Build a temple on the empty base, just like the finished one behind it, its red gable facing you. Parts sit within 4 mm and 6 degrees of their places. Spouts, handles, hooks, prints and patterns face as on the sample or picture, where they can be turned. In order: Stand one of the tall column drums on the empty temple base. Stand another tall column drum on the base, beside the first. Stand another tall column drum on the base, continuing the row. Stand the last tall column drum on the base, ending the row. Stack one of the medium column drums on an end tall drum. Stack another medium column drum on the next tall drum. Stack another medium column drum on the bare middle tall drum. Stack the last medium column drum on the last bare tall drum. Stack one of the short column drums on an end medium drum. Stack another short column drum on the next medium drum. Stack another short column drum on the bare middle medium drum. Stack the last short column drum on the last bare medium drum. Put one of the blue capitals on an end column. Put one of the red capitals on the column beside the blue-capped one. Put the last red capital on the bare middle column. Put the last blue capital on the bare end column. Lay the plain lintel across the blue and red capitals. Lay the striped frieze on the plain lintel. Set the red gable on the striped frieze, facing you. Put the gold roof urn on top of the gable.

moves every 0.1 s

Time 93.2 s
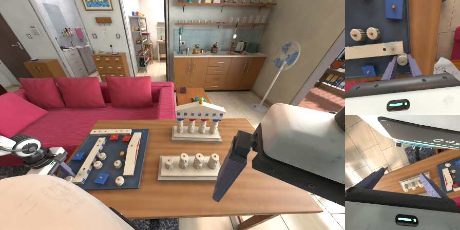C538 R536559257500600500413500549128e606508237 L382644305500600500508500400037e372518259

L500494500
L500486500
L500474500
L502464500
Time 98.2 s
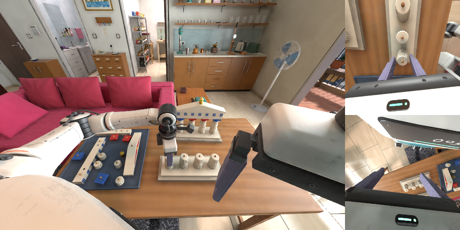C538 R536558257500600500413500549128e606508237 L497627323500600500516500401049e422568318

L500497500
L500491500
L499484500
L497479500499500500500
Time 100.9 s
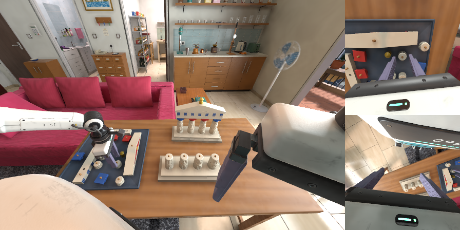C538 R536558257500600500413500549128e606508237 L429637327500600500517500402046e377534285

L501510500500499500500
L501515500
L500518501
L500514501
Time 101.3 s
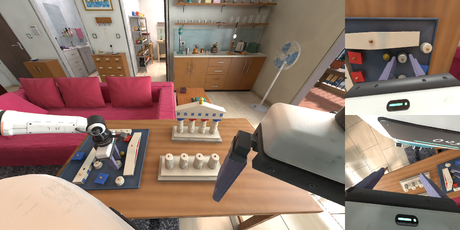C538 R536558257500600500413500549128e606508237 L429643327500600500518500402046e378537287

L500508500
L499504500
hold
hold
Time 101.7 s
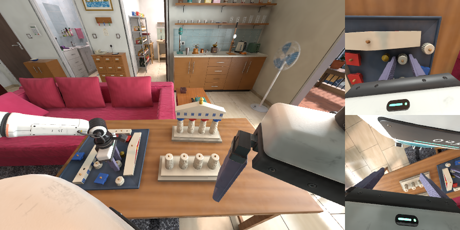C538 R536558257500600500413500549128e606508237 L429645327500600500518500402046e378539288

L501499500500500500474
hold
L500500500
hold
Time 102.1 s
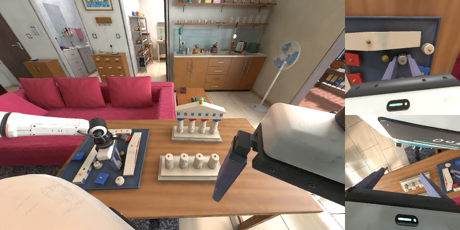C538 R536558257500600500413500549128e606508237 L429645327501600500518500402035e378539288

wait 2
L500499500
L500494500
L501486500
L504474500
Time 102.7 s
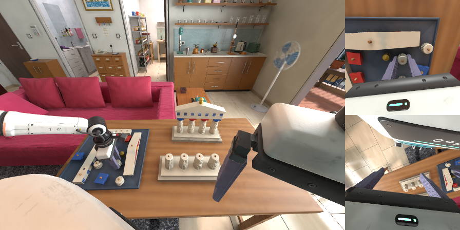C538 R536558257500600500413500549128e606508236 L430642327500600500518500402035e378537287

L511465500
L521463500
L531465499
L541471498
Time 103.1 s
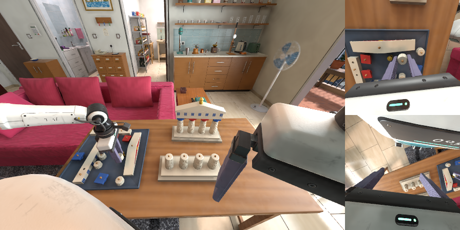C538 R536558257500600500413500549128e606508237 L438627326500600500518500402035e378537287

L548477499
L552482499
L554487499e537533539
L555491498e543531538
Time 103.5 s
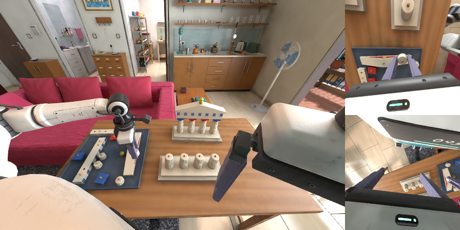C538 R536558257500600500413500549128e606508237 L461618326500600500518500402035e389552302

L556492499500501500500e549528536
L555494498
L555494498
L556494498e554508524
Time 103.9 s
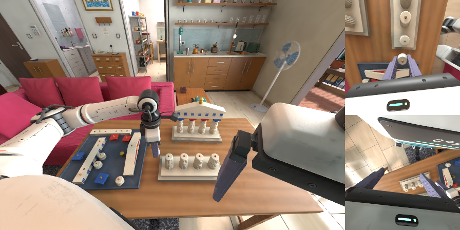C538 R536558257500600500413500549128e606508237 L485615325500600500517500402035e412562316

L556494498500501499500e553498521
L556493498e552489518
L556493498e552488514
L556494499e552486510
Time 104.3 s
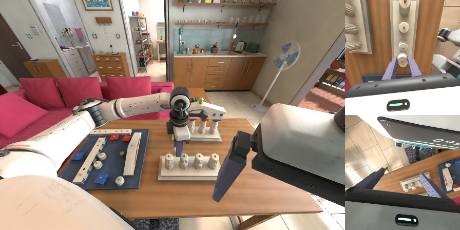C538 R536559257500600500413500549128e606508237 L507613324500600500517500401035e436559324

L555494499e552486505
L555493499e552489500
L555495498500501499500
L553498498
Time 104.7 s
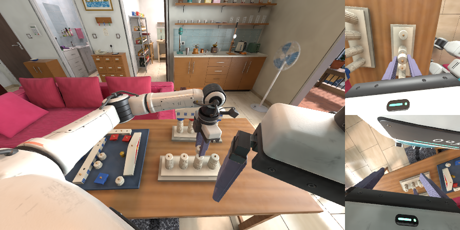C538 R536558257500600500413500549128e606508237 L534610324499600499516499401035e460554325

L548502499
L535509499
L521514500
L509513500
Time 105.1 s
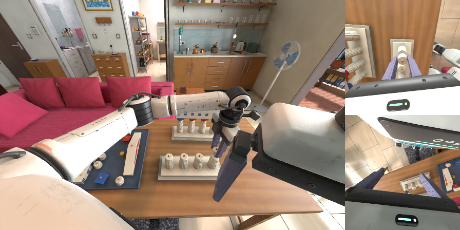C538 R536558257500600500413500549128e606508237 L550613323500600499516499401035e476554320

L502508500
L500504500
hold
hold
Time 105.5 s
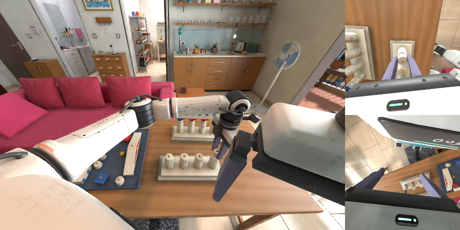C538 R536558257500600500413500549128e606508237 L551615323500600499516499401035e476555320

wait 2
L500503501501500500500
L500506502
L500507501
L500507500
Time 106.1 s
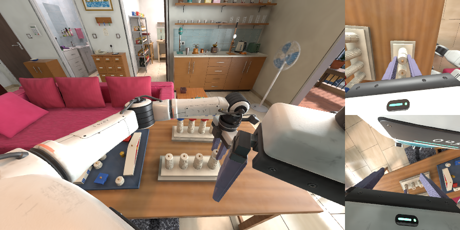C538 R536558257500600500413500549128e606508237 L551617324500600500516500401035e476556320

L500507500
L500506500
hold
hold
L501501500500500500510
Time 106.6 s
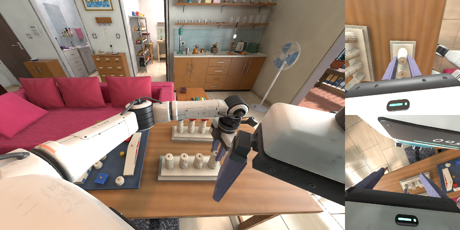C538 R536558257500600500413500549128e606508237 L551619324500600500516500401035e476557319

hold
hold
hold
hold
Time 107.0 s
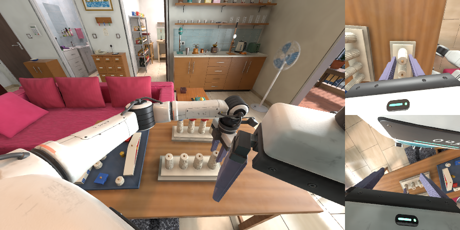C538 R536558257500600500413500549128e606508237 L551620324500600500516500401045e476557319

hold
L500498500
L499493500
L498487500
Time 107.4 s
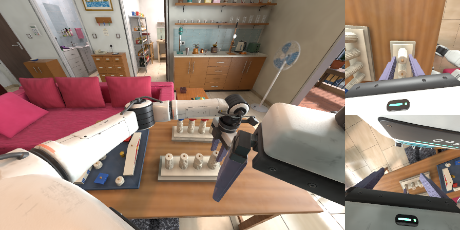C538 R536558257500600500413500549128e606508237 L551618323500600500516500401045e476556320

L493479499
L484473498
L471477496499499500500
L459486494499498501500
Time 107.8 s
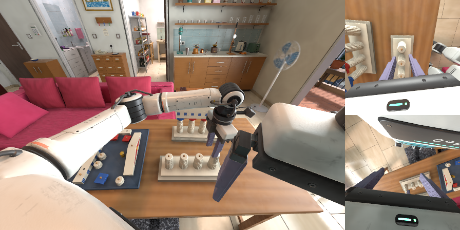C538 R536558257500600500413500549128e606508237 L541608322501600500517500401045e469553323

L451497493499494502500e456498511
L447505492499490503500e452496509
L445510491498486504500
L445512491498483505500
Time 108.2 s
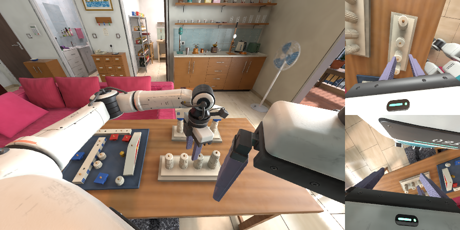C538 R536558257500600500413500549128e606507236 L521609319498600499530500405045e449552327

L445513491498482505500
L445513491497481505500
L445514491497481505500
L445514491497482504500
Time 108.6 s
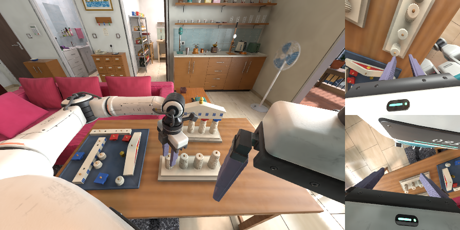C538 R536558257500600500413500549128e606507236 L494615315492599494558500419045e428554324

L446513491496482504500
L446513491496482504500
L447513491497482504500
L447512491497482504500
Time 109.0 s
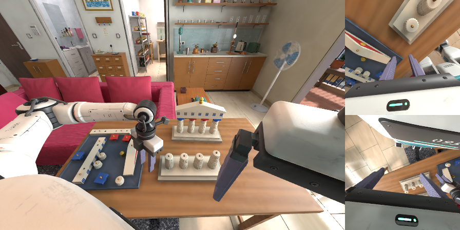C538 R536558257500600500413500549128e606507236 L470621311490599487579500438045e405553315

L447512491496482503500
L448513491496483502500
L449516491497487502500
L453519492498491502500
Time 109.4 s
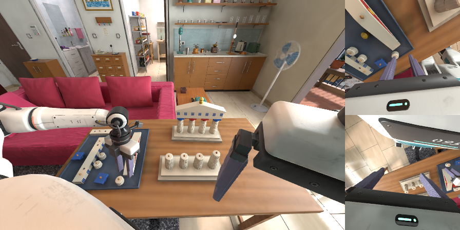C538 R536558257500600500413500549128e606507236 L447628307491597479591500458045e386547299

L465521495499495501500
L478521497
L490516499
L497509500
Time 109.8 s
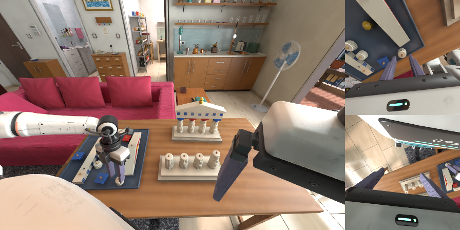C538 R536558257500600500413500549128e606507236 L439635306491597478592500460045e381543292

hold
hold
L501500500
hold
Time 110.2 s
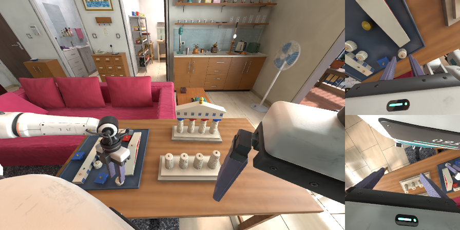C538 R536558257500600500413500549128e606507236 L439636306491597479592500460045e381544292

hold
hold
L500504500499499500500
L501510500
L501515501500499500500
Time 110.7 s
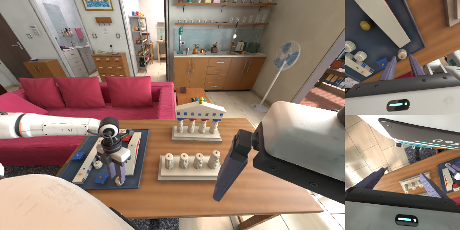C538 R536558257500600500413500549128e606507237 L439638306491597478592500461045e381544293

L500517501
L500514500
L500508500
L500504500
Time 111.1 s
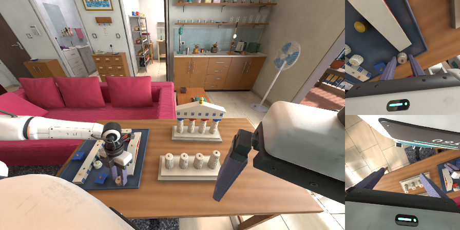C538 R536558257500600500413500549128e606507236 L439643306491597478592500462045e383546295

hold
hold
L500499500500500500475
hold
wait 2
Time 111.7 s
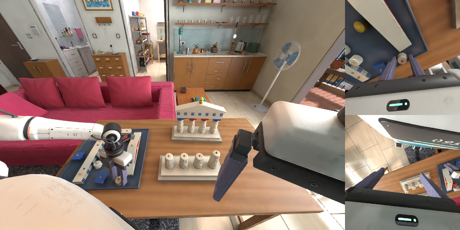C538 R536558257500600500413500549128e606507236 L439644306491597478592500462041e383547295

hold
hold
L500499500
L500494500
L501487501
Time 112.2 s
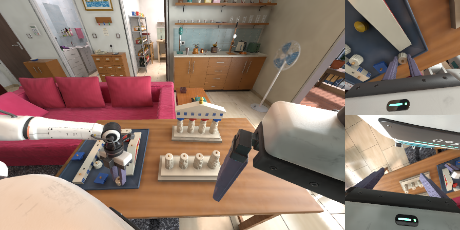C538 R536558257500600500413500549128e606507236 L439643306491597478592500462033e382546294

L504475501
L509466501
L519464503
L529465506
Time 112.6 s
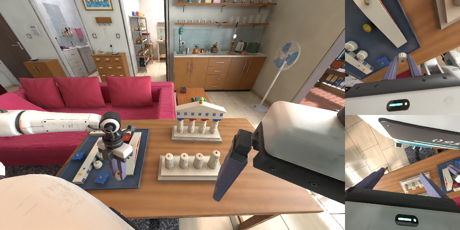C538 R536558257500600500413500549128e606507237 L444630307491597478592500462033e382545295

L540470508
L547476509e533514535
L551482509500501500500
L552487509500502500500
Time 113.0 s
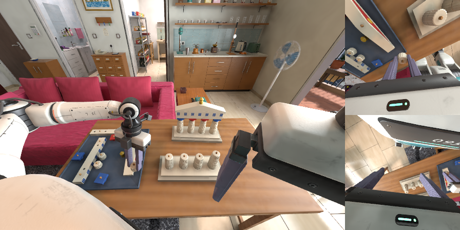C538 R536558257500600500413500549128e606507237 L460619310491597478592500461033e396551309

L553491509500502500500
L554493510500502499500
L554493510
L554494510500501499500
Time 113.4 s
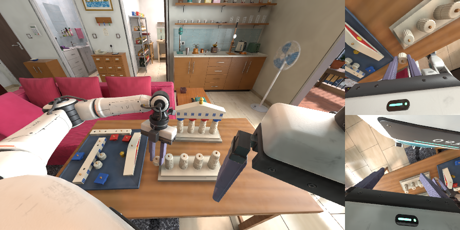C538 R536558257500600500413500549128e606508237 L487615315490597478591500458033e419556321

L554494510501502500500e554498515
L554494510501502500500e553488512
L554494510e551488507
L553494511501501499500e551492502
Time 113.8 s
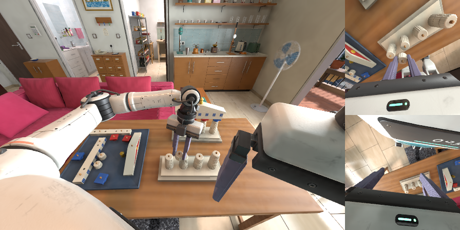C538 R536558257500600500413500549128e606508237 L511612319489597478590501456033e444553326

L550496510501502499500e550494498
L545498509
L533503507
L520508505
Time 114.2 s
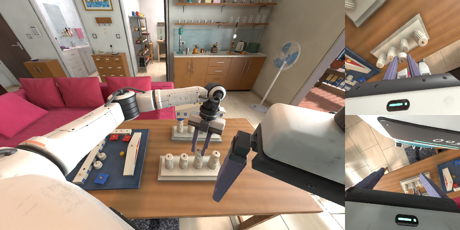C538 R536559257500600500413500549128e606508237 L530612322488597478589501455033e464551324

L509509503
L502507501
L500503500
hold
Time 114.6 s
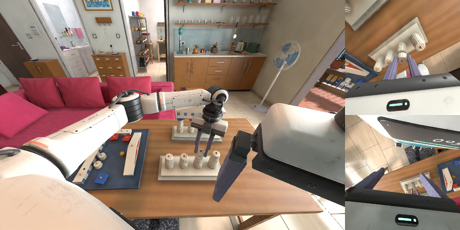C538 R536559257500600500413500549128e606508237 L532614323489597479589500455033e466552324

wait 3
L500504500
L499507500
L499508500
L500507500
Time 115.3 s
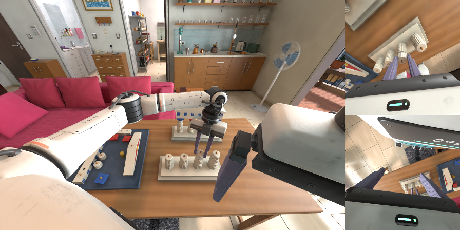C538 R536559257500600500413500549128e606508237 L532617323489597479589500455033e466553324

L500506500
L500505500
L500503500
hold
hold
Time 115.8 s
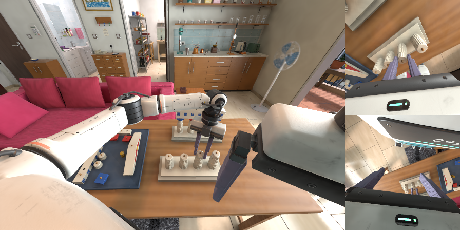C538 R536559257500600500413500549128e606508237 L532618323489597479589500455033e466554324

L500500500
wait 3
L500500500500500500512
hold
hold
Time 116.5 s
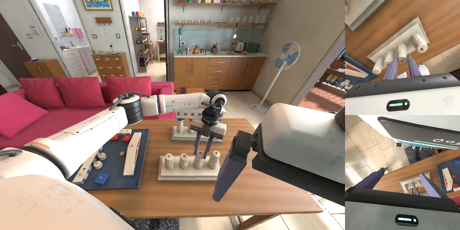C538 R536559257500600500413500549128e606508237 L532618323489597479589500455039e466554323

hold
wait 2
L500499500
L500495500
L499488501500500499500
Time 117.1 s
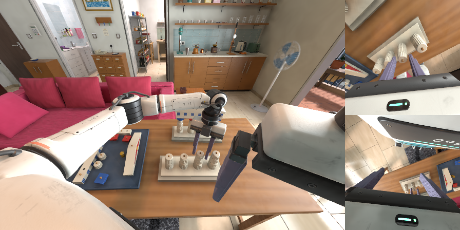C538 R536559257500600500413500549128e606508237 L532617323489597479589500455045e466554324

L497481501
L489479501
L476485502
L463494504500501500494
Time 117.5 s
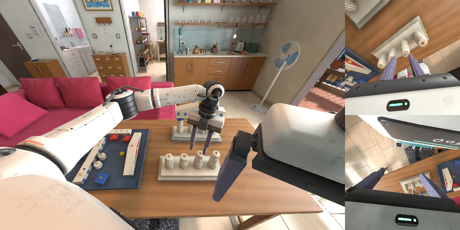C538 R536559257500600500413500549128e606508237 L529610324490597479589499455045e459551326

L453504505500502500500
L449509506501502499500
L448511506502503499500
L448511506502504499500
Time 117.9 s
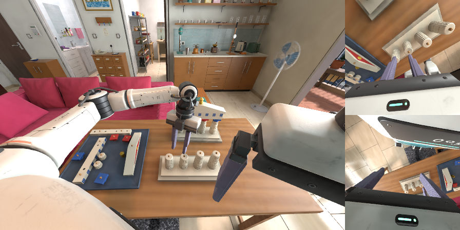C538 R536559257500600500413500549128e606508236 L505613326491598482588499452039e437552326

L448511506503504499500
L448512506503505499500
L448512506503505499500
L449511507502504499500
